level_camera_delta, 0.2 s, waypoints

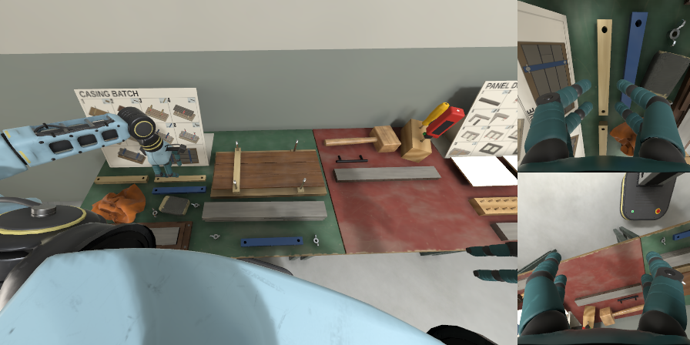R 439 327 7, 0 100 0, -96 0 27, 112, tips 19 -66 131, 19 66 131, -19 66 131, -19 -66 131. L -320 538 351, 0 100 0, 4 0 -100, 34, tips 19 25 131, 19 -25 131, -19 -25 131, -19 25 131. Base. Head 16 58. Camera 618, 0 85 53, 100 0 0

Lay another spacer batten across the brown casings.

R500500500i500500500r500500500 L500515500500500500499t500499500i500500500m500501500r500500500 B500500500
